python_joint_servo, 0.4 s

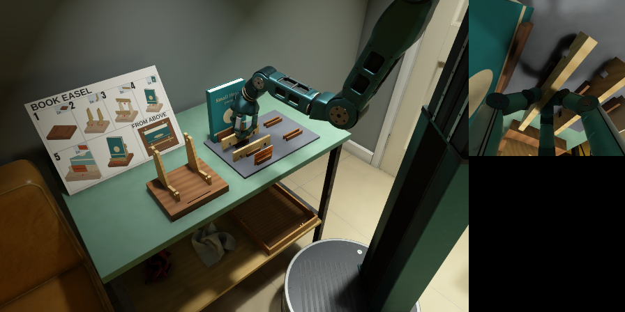R joints 36 10 89 1 -58 -164, 450 -231 857, 16 14 -98, -66 75 0, 3, tips 0 -16 152, 6 3 149, -5 3 152. Torso joints 772. Base. Camera 376 700 1526, 8 -77 -63, -100 -8 -3
arm.servo_j([0.631, 0.169, 1.561, 0.021, -1.004, -2.855])
arm.gripper.move(0.003)
arm.move_thumb(0.000, -0.016, 0.152)
arm.move_index(0.006, 0.003, 0.149)
arm.move_middle(-0.005, 0.003, 0.152)
torso.move(0.772)
base.move(0.000, 0.000, 0.000)

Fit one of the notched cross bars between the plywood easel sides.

arm.servo_j([0.631, 0.171, 1.610, 0.021, -1.058, -2.854])
arm.gripper.move(0.012)
arm.move_thumb(0.000, 0.006, 0.139)
arm.move_index(-0.014, -0.009, 0.134)
arm.move_middle(0.018, -0.012, 0.133)
